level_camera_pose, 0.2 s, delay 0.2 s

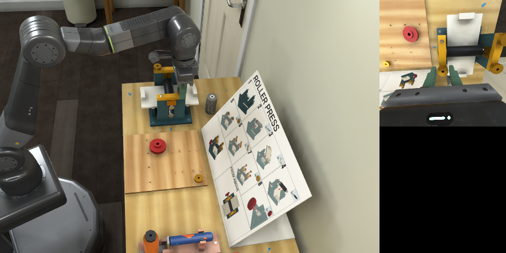R 13 788 790, 0 100 0, -19 0 98, 31. Base. Camera 937, 4 77 63, 100 -5 0
R503697448500600500481500598031 B500500500

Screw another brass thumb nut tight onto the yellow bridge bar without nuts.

R503697448499600500482500598000
